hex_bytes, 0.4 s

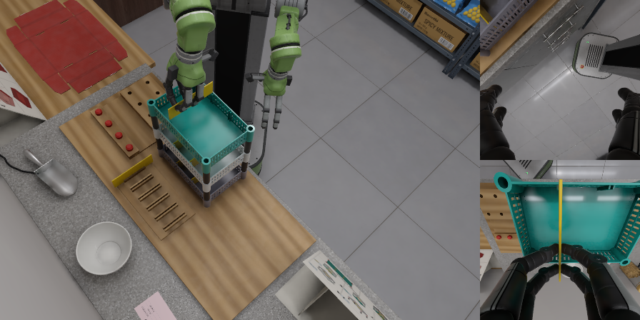R -93 844 621, -15 98 -15, 69 -1 -73, 0, tips 19 -6 145, 18 6 146, -18 5 146, -18 -7 145. L 157 1052 784, -7 100 0, -3 0 100, 126, tips 18 91 135, 18 -91 135, -18 -92 135, -18 91 135. Base. Camera 1184, 6 88 48, 100 -6 0

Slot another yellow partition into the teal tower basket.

81380285F800800800FFF800800800800800800800800800800800800800800800800800800000800800800800800800800800800800800800800800800
